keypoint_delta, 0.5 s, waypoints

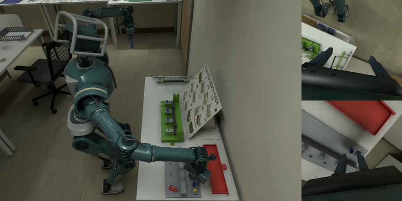R 174 946 468, 0 100 0, 69 0 -72, 30. L -162 651 1318, 0 100 0, -19 0 98, 110. Base. Camera 1007, -3 67 74, 100 4 0

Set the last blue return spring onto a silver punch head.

R498534502502500499502499499 B500500500
